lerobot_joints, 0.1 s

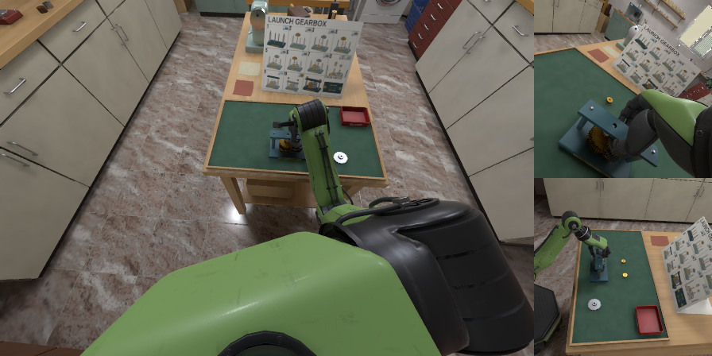R joints 15 12 120 -100 20, 509 -238 116, 0 0 -100, 94 -33 0, 29, tips 15 27 124, 24 70 125, 6 70 125, -10 40 61. Torso joints 685. Base. Camera 111 -18 639, 43 -13 -89, -29 -96 0
{"j1.pos": 14.8, "j2.pos": 12.3, "j3.pos": 120.2, "j4.pos": -100.0, "j5.pos": 19.8, "grip.pos": 30, "thumb_x.pos": 15.1, "thumb_y.pos": 26.5, "thumb_z.pos": 124.0, "index_x.pos": 23.8, "index_y.pos": 70.4, "index_z.pos": 125.0, "middle_x.pos": 5.9, "middle_y.pos": 69.9, "middle_z.pos": 125.2, "ring_x.pos": -9.8, "ring_y.pos": 40.3, "ring_z.pos": 61.2, "t1.pos": 684.7, "forward.pos": 0.0, "left.pos": 0.0, "turn_left.pos": 0.0}

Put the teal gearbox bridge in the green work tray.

{"j1.pos": 15.9, "j2.pos": 12.4, "j3.pos": 120.8, "j4.pos": -101.8, "j5.pos": 20.0, "grip.pos": 14, "thumb_x.pos": 17.2, "thumb_y.pos": 48.6, "thumb_z.pos": 117.1, "index_x.pos": 22.8, "index_y.pos": 59.2, "index_z.pos": 122.0, "middle_x.pos": 5.4, "middle_y.pos": 57.6, "middle_z.pos": 121.1, "ring_x.pos": -9.8, "ring_y.pos": 40.3, "ring_z.pos": 58.2, "t1.pos": 684.7, "forward.pos": 0.0, "left.pos": 0.0, "turn_left.pos": 0.0}
